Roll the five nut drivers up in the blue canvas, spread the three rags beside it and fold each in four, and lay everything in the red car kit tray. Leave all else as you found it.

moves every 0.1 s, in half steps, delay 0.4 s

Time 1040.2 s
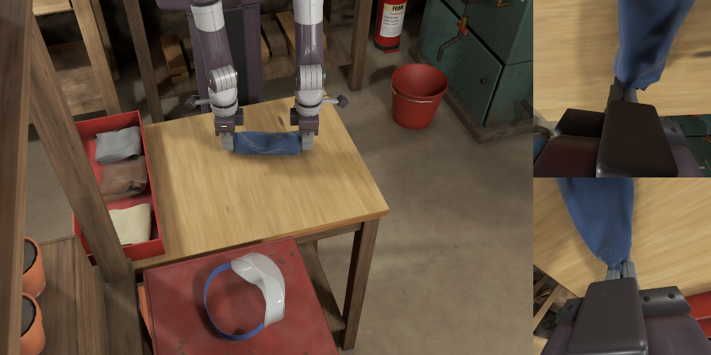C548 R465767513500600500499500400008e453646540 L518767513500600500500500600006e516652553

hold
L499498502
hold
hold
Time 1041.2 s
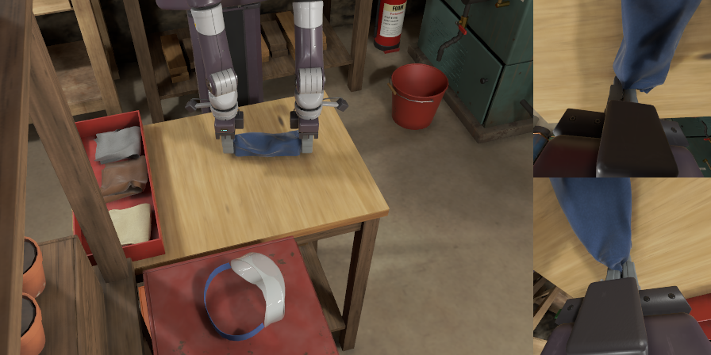C548 R465768512500600500499500400008e453648540 L518768512500600500500500600006e516654553

R494502495 L508504496
R494502495 L507504495
R493504496 L507504495
R493504496 L508504496
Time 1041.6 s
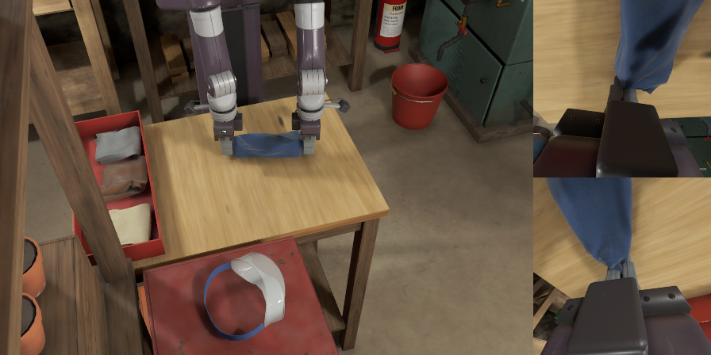C548 R464769511500600500499500400008e452649539 L519769511500600500500500600006e516656553

R493504496 L508504496
R494502498 L505504497
R496502499 L504502498
L503500500
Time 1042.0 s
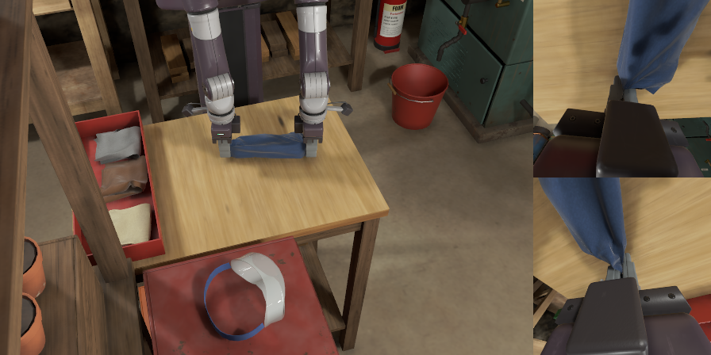C548 R462770510500600500499500400008e451650538 L521770510500600500500500600006e518658553

hold
hold
L500498503500500500505
R499498502501498498514 L500498503500500500516
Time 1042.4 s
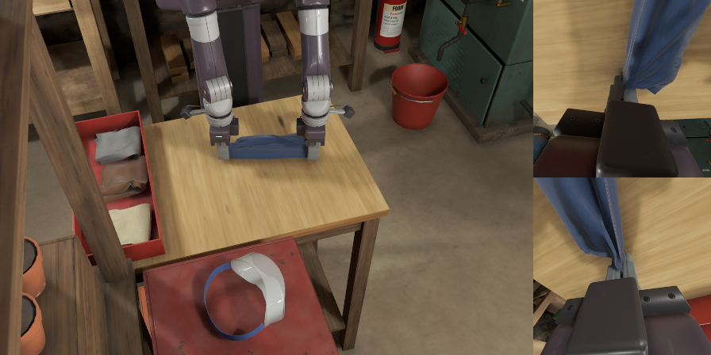C548 R461771509500600500499500400008e450651538 L522771509500600500500500600006e518660553

L499498502
R502496501500500500515 L497498503500500500506
R499496502 L499496502
R496494502500500500506 L502494501500500500506
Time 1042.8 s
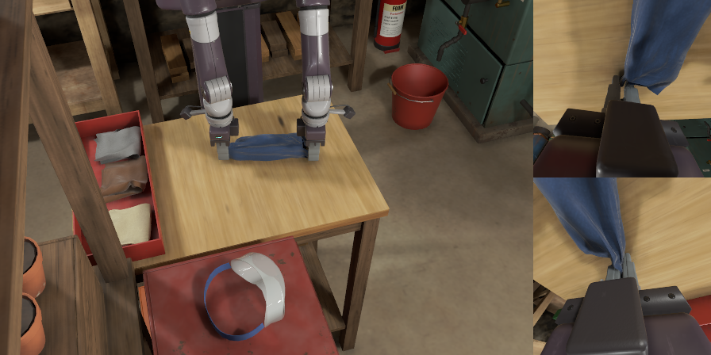C548 R461771509500600500499500400008e450651538 L522771509500600500500500600022e518660553

R495492503 L503492503
R495488503500500500508 L505488504500500500508
R496480502 L505480504
R496470505500500500508 L505470504500500500508
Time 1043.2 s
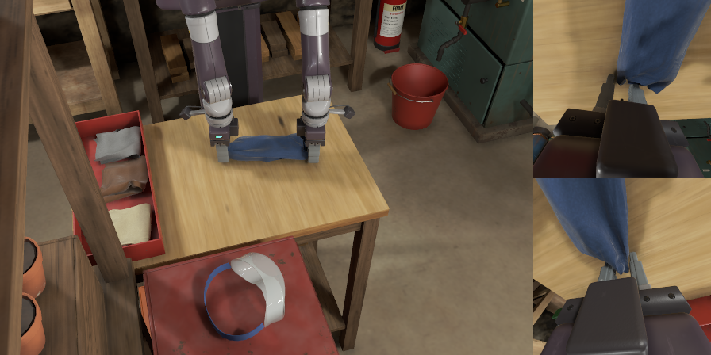C548 R461771509500600500500500400034e450651538 L522771508499600500500500600034e518660553

R498464506 L503464505
R498462506500500500515 L500462506500500500514
R504464508 L495464509
R509466511500500500515 L488466511501500498515
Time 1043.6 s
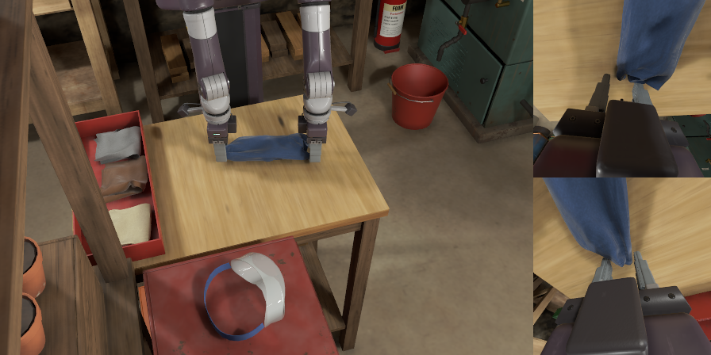C548 R460768509500600500499500400050e449649538 L523768509499600500500500600050e519658553

R515468513 L481468513
R518470515500500500514 L478470513500500500515
R518474513 L481476513
R515482510 L485482511
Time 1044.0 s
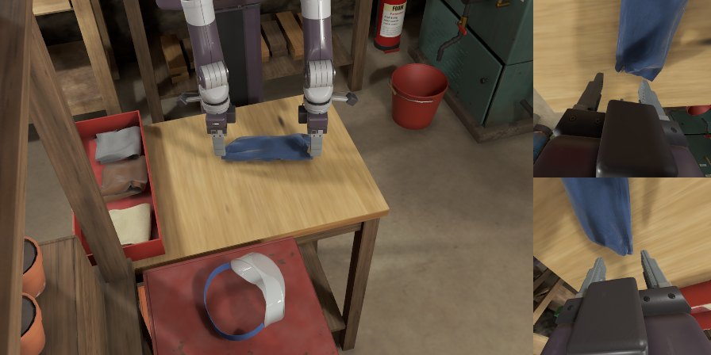C548 R461760510500600500499500400078e449642540 L523761510500600500500500600077e519650554

R509490505 L490490505
hold
R500500503 L499498502
hold
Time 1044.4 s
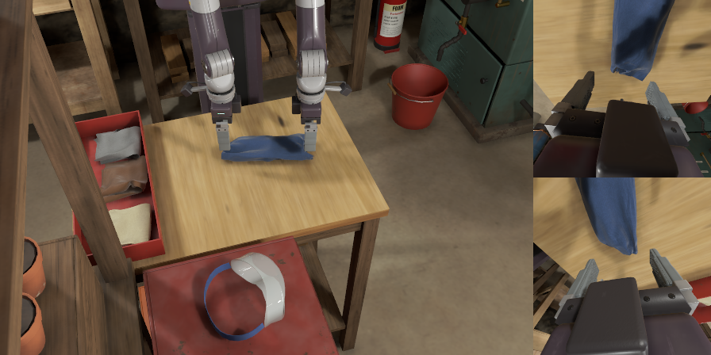C548 R464754512500600500500500400093e451636543 L519755512500600500501500600094e516644555

hold
hold
hold
hold
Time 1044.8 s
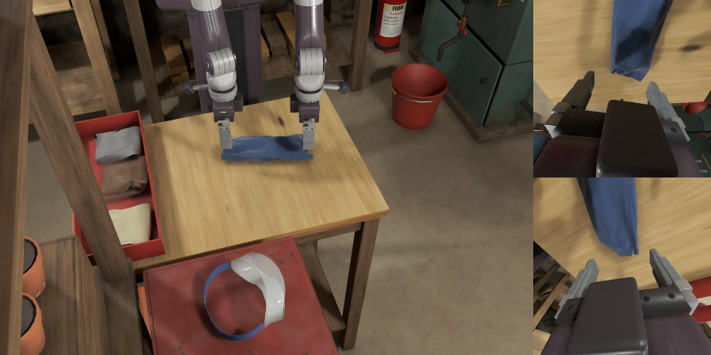C548 R465754513500600500499500400093e451635543 L518755513500600500500500600094e515643556

hold
hold
hold
hold
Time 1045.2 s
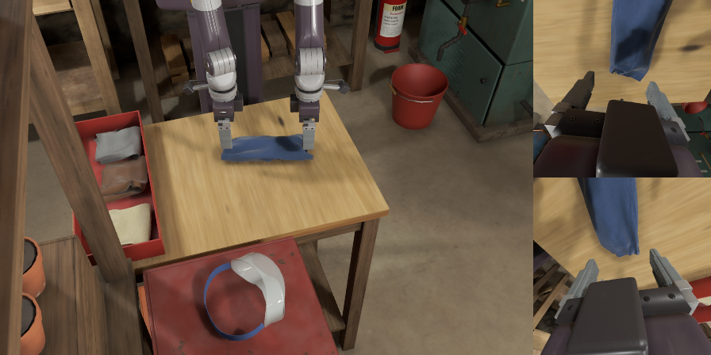C548 R465754513500600500499500400093e451635543 L518755513500600500500500600094e515642556

R502498501 L496500502
R507500501500500497500 L490500502500500503500
R510502498 L487502502
R510502498500500497500 L487502502500500503500
R508502499500500497500 L487502502
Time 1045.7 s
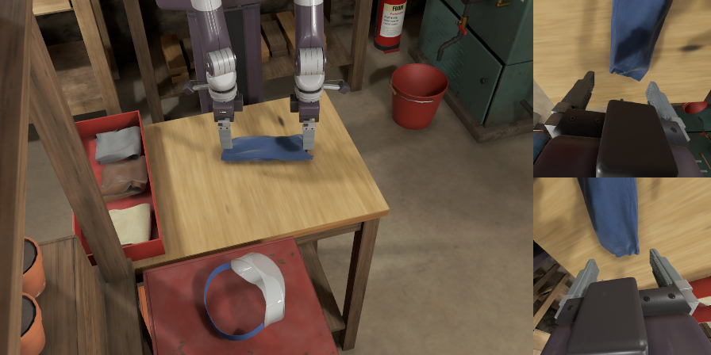C548 R465754513500600500499500400093e451635543 L518755513500600500500500600094e515642556

R510502501500500497500 L489502504500500503500
R510502501500500497500 L489502504
R508502499500500497500 L489502504500500503500
R508502499501500496500 L489504504499500504500
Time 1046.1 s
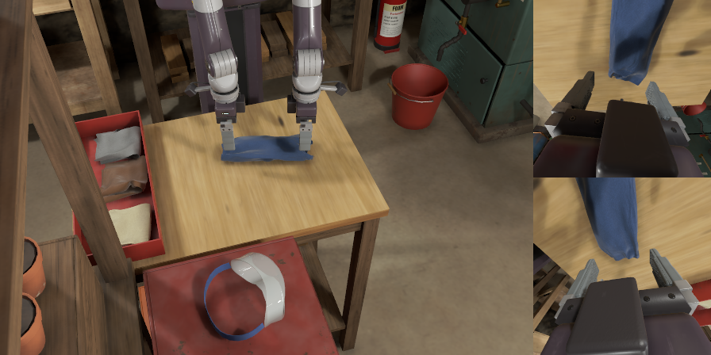C548 R467755512502600500500500400093e452636543 L516755513498600500500500600094e515643555

R508504499 L489504504
R507504501498500496500 L489504504
R507502501498500496500 L487504502500500503500
R507504501 L489504504
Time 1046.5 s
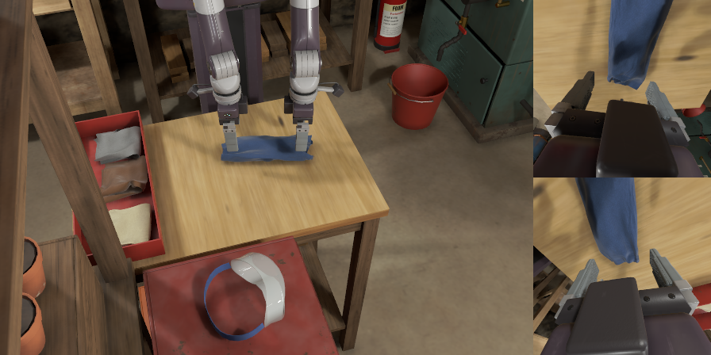C548 R469756512504600500499500400093e452637543 L513756513496600500500500600094e514644555

R507506501500500497500 L490504505500500503500
R509506502 L490504505
R507506501500500497500 L490506502499500502500
R507506501500500497500 L490506502499500502500
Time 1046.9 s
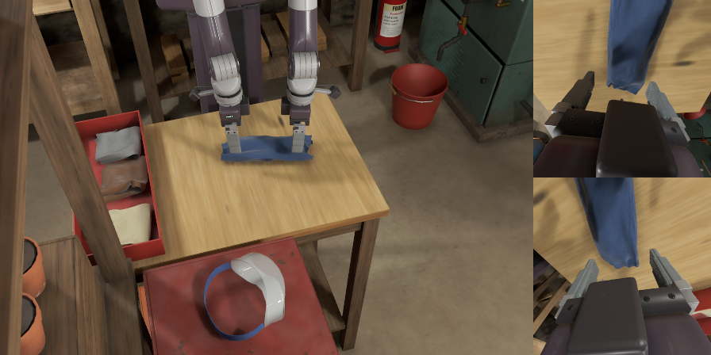C548 R471757511507600500499500400093e453638543 L511757513494600500500500600094e513644555

R507506501 L492506504500500503500
R506508502 L495506503
R503508503 L497508503
R502508504 L497510503
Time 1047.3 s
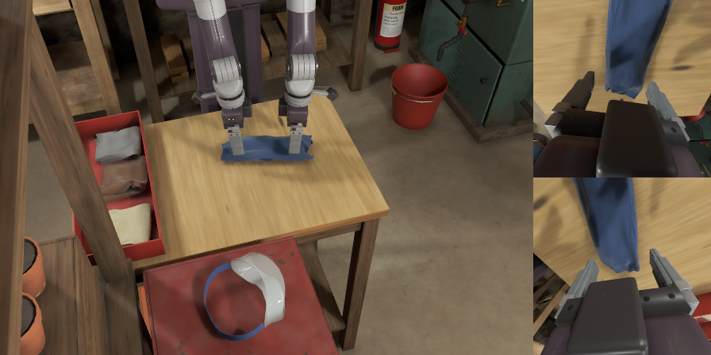C548 R473758511509600500500500400093e453640542 L509759514493600500500500600094e512645555

R502508504500500497500 L496510505
R502510504 L496510505
R502510504 L496508505
R502510504 L497508503
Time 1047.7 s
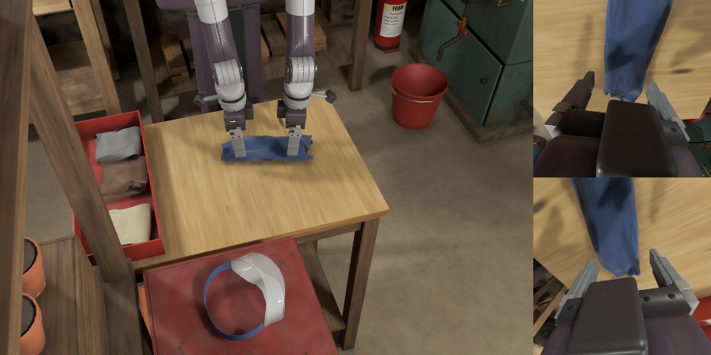C548 R474760511509600500500500400093e454642542 L508761514492600500500500600094e512647554

R502508504 L497508503499500502500
R502508504 L497510503
R502510501 L499510504
R502510501 L499510504
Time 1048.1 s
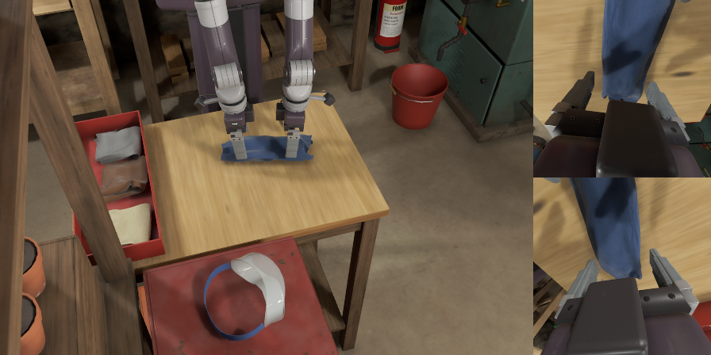C548 R475763512510599500500500400093e454644542 L507763514492600500500500600094e511649554

R500508506 L497510503
R499508507 L499508504
R499508507 L500508506
R501508508 L499508507
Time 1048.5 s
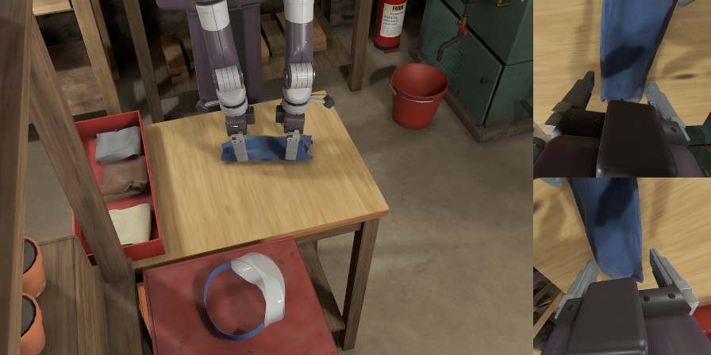C548 R475765512510599500500500400093e455646541 L507766515491600500500500600094e511651554

R501508508 L499508507
R499508510 L500508506
R498506509 L500506506
R498504509 L499504504
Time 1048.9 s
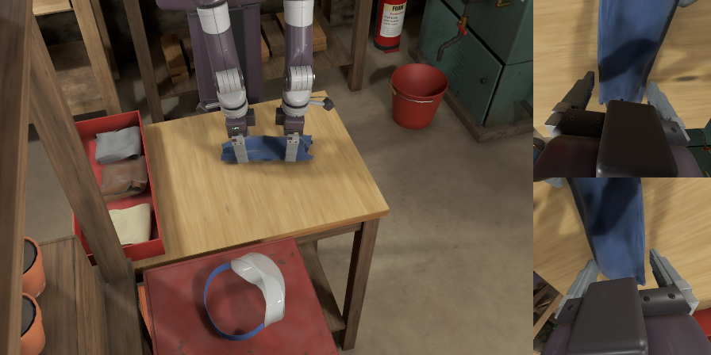C548 R475768513510599500500500400093e455648541 L507768515491600500500500600094e511653553

R499502507 L499502504
L500500503
hold
hold
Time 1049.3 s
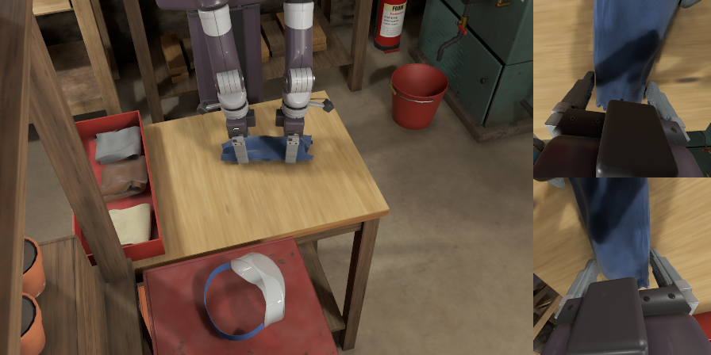C548 R475769514510599500500500400093e456649541 L507770516491600500500500600094e511654553

R499500502
R499504502 L499502502
R499506502 L499504502
R500506503 L499506502
R500506503 L500504503
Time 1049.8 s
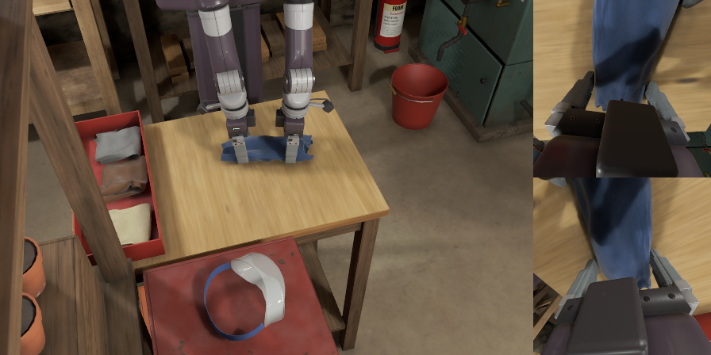C548 R475770515510599500500500400093e456649541 L507771516491600500500500600094e511654553

R499504502 L500504503
R500502500
hold
hold
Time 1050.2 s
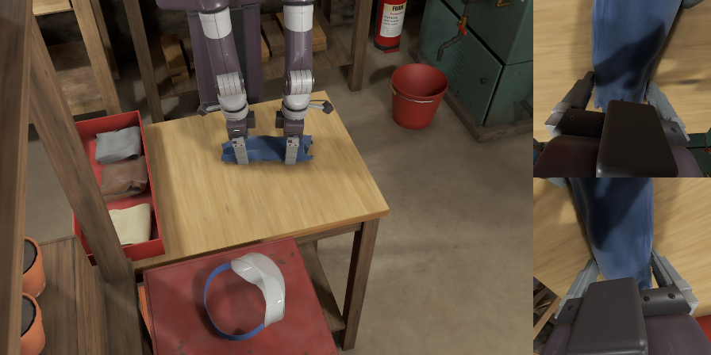C548 R475771515510599500500500400093e456651541 L507772516491600500500500600094e511655553

hold
hold
R499500502
L499500502
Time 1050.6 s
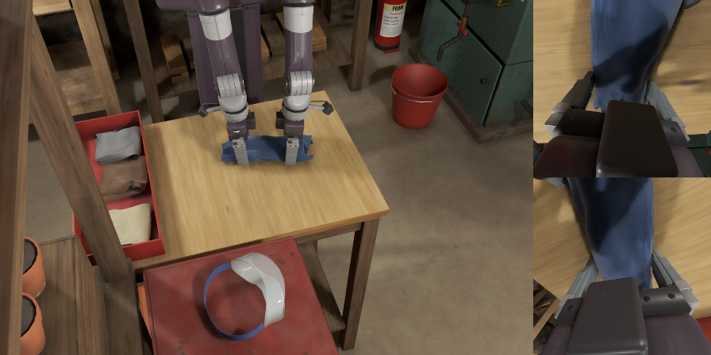C548 R475772515510599500500500400093e456652541 L507772516491600500500500600094e511656553

hold
L499502502
R499502504500502500495 L500500503500500500494
R499500504
R499500507500500500494 L500500506500500500495
R499500510 L499500507
R499500510503500500494 L499500510500500500495
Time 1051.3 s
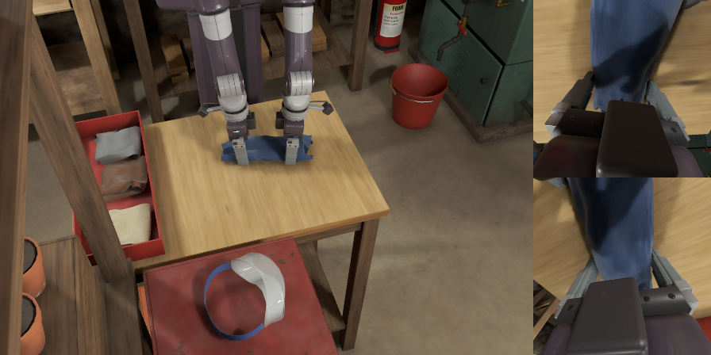C548 R475772515510599500500500400093e456652541 L507773516491600500500500600094e511656553

R499500510 L499500510
R499500510500500500494 L499500507500500500494
R499500510 L501500508
R499500510502500501494 L501500508500500500495
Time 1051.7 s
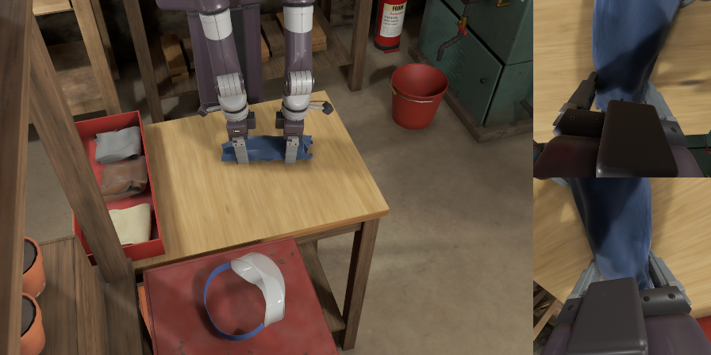C548 R475772515510599499499499400083e456651541 L507773517491600500500500600082e511656553

L501500508
R499500507501500498494 L501500508500500500494
R499500510 L499500510
hold
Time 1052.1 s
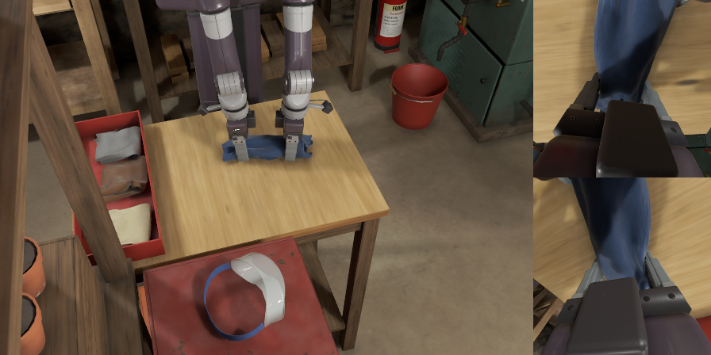C548 R475772516510599499499499400071e457651541 L507773518491600500501500600071e511655553

hold
hold
R500500506502500501494 L499500504500500500494
hold
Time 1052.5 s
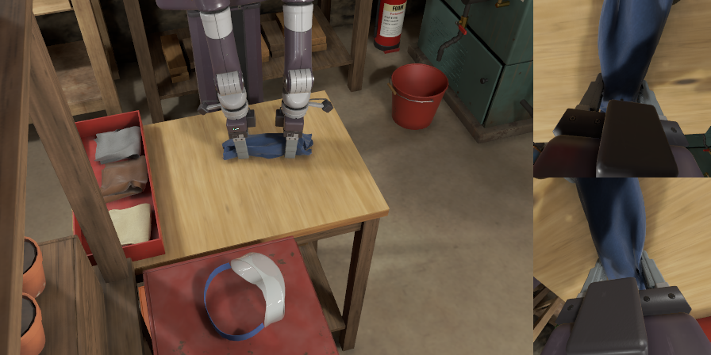C548 R475772517511599499499500400060e457651542 L507773519491600500501500600059e511655553

R499500504501500498497 L500500503
R500500503
R500500503500500500496 L500500503500498500494
hold
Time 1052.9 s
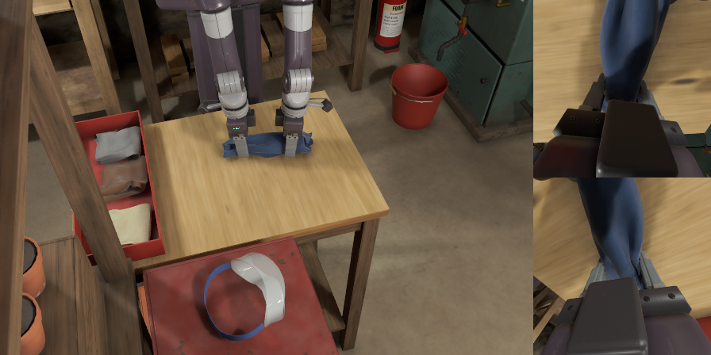C548 R475772518510600500499500400054e457651542 L507773519492600500501500600054e511655553

hold
hold
R499498504503500500494 L500500503500500500494
R500500506
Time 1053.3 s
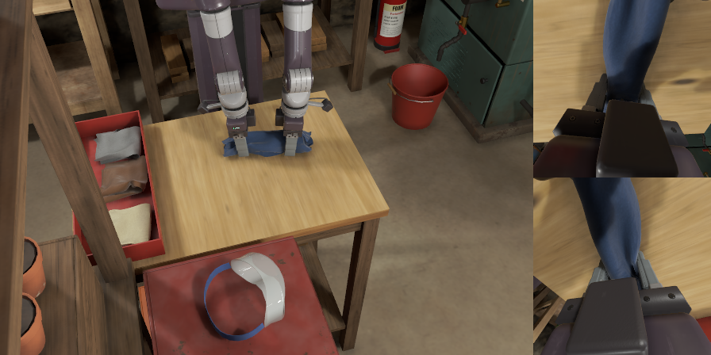C548 R475772518510599499499499400048e457651542 L507773519492600500500500600048e511655553

R500500503 L500500503500500500497
R500500503500500500497 L500500503502500501490
hold
L499500502499500502508
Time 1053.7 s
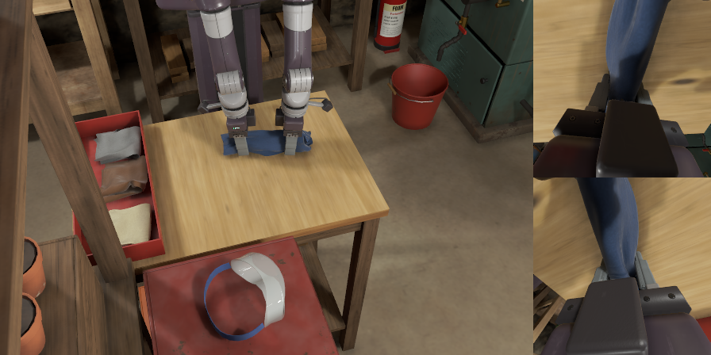C548 R475772518510599500499500400042e457651542 L507773519492600500501500600042e511655553

hold
L500500497
R502500501500500500496 L500500500500500500494
hold
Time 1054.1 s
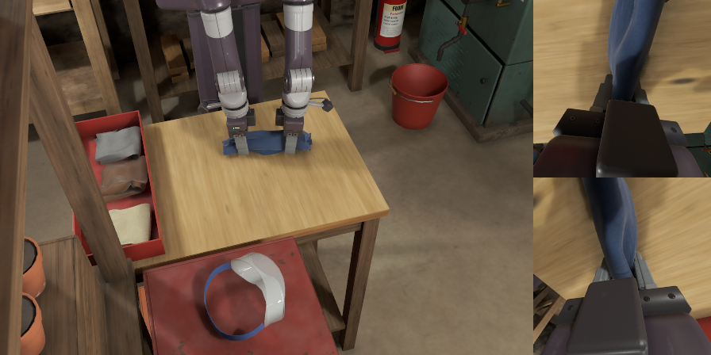C548 R475772518510599500499500400040e457651542 L507772520491600501501499600036e511655553

hold
L502498501
hold
hold
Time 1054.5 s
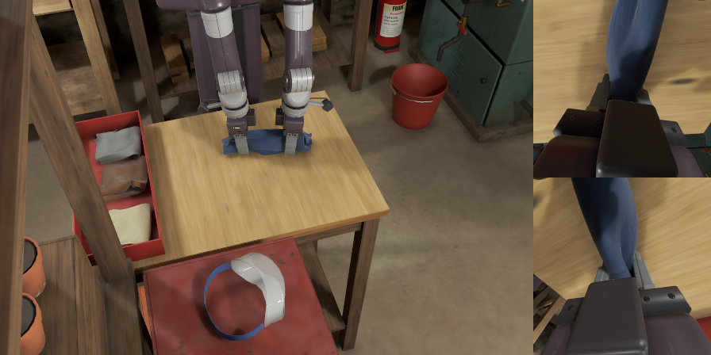C548 R475772519510600500499500400037e457651542 L506772520491600500501500600037e511655553

hold
R500498500500500497494 L499500502500500500494
hold
R500500503500500500500
R500500503
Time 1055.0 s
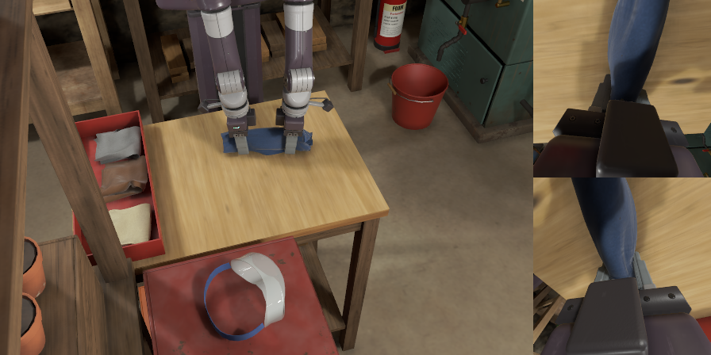C548 R475772519510600500499500400036e457651542 L507773520491600500501500600036e512655553

hold
hold
R500500503500498500490 L500500503498500499492
hold
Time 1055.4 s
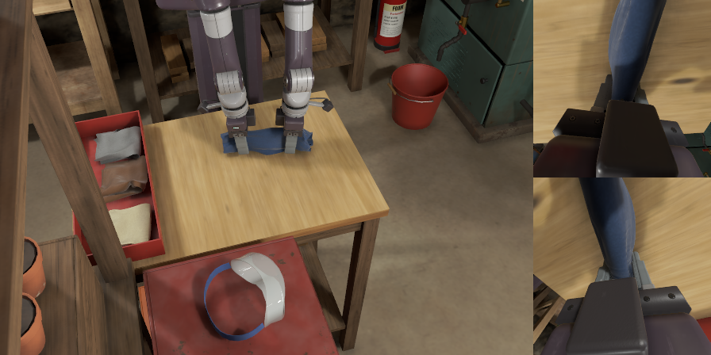C548 R475772518511599500499500400034e457651542 L507772520491600501501499600032e511655553

hold
hold
hold
hold
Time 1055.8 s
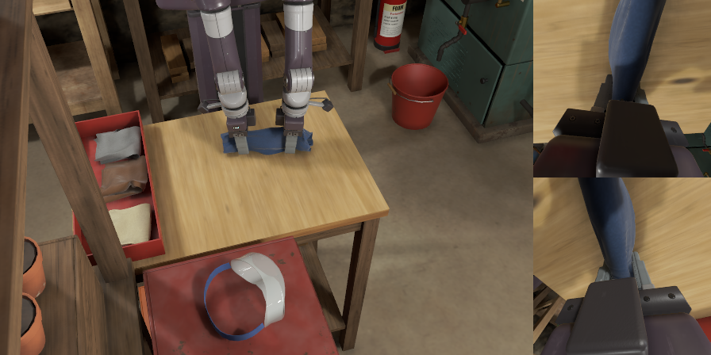C548 R475772518510599500499500400033e457651542 L507772520491600500501500600030e511654553

L499502502500498500490
hold
R500502503
L500504500499500502500
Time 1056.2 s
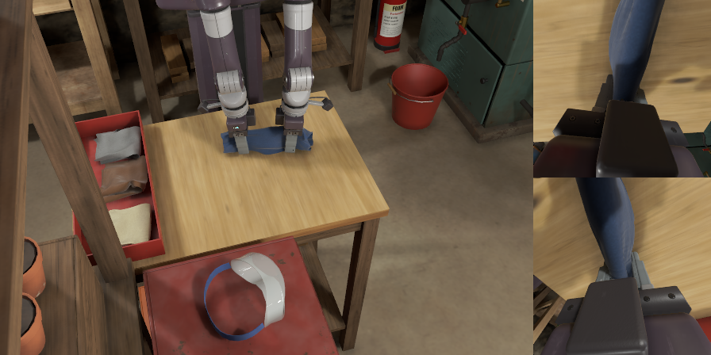C548 R475772518511599499499500400032e457651542 L507772520492600500501500600030e511654553

R500504503
hold
hold
hold
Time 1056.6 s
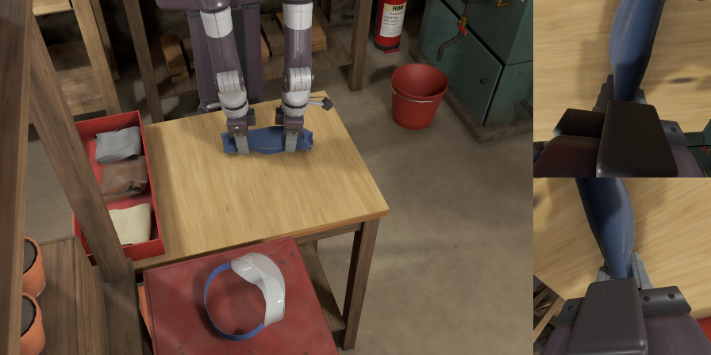C548 R475772518511599499499500400032e457651542 L507772520492600500500500600029e511654553

L500502500
R500502503
L499504502
hold
R500504503
L500502500
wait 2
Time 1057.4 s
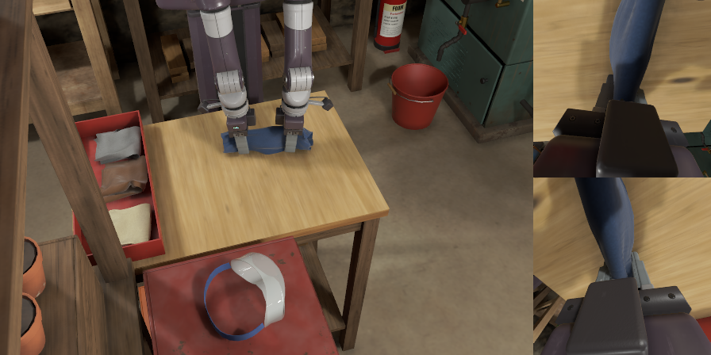C548 R475772518511599499499500400032e457651542 L507772520492600500501500600029e511654553

hold
R499500502
L499500502
R500498503 L499498502
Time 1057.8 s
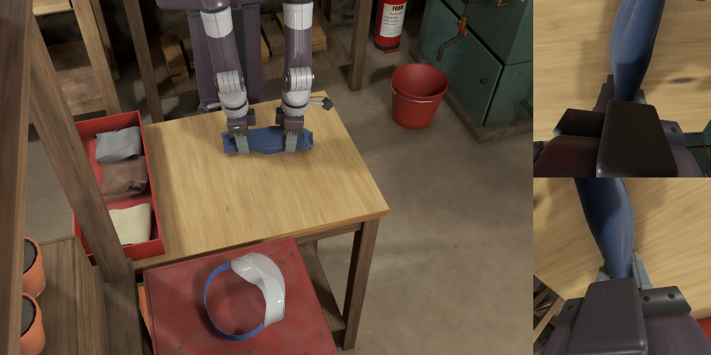C548 R475772518511599500499500400032e457651542 L507772520492600500500500600028e511654553

R499496504 L499496502
R500492503 L500492500
R499490502 L498490499
R497490503 L497488500
R499490504 L499488502
R500490503 L499488502
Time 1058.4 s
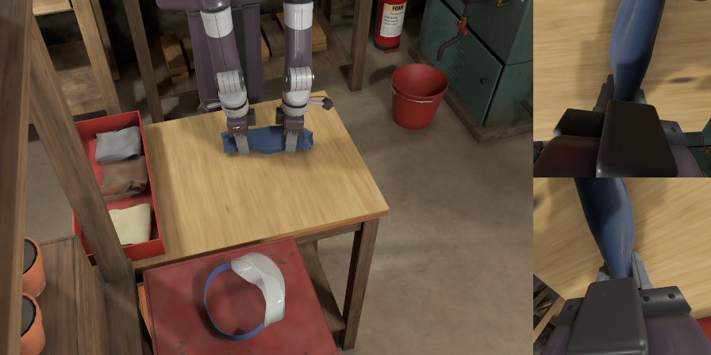C548 R475772518511599500499500400032e457650542 L507772520492600501500499600028e511654553

R500492503 L499490502
R499494502 L499490502
R499494502
L500494500
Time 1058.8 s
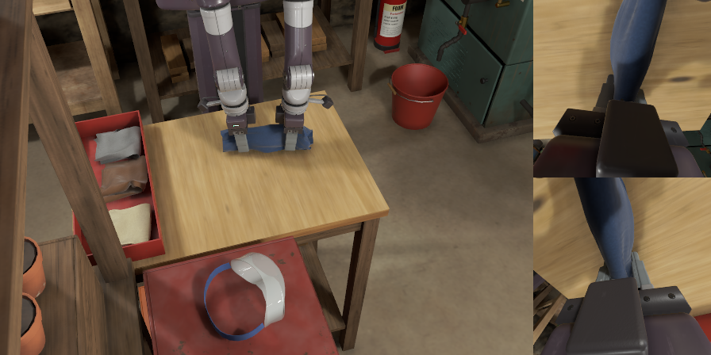C548 R475770518510599499499500400032e457648542 L507770520491600500500500600028e511652554

hold
R500498503
hold
hold
